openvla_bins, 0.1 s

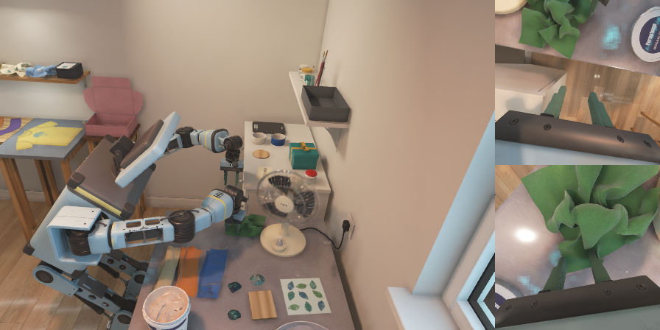R -72 303 1646, -4 84 54, 91 25 -32, 40. L -82 90 1762, -7 93 36, -100 -7 0, 43. Base. Camera 1129, 6 -85 -52

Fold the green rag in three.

128 129 128 128 128 128 94 128 128 128 128 128 128 99 128 128 128
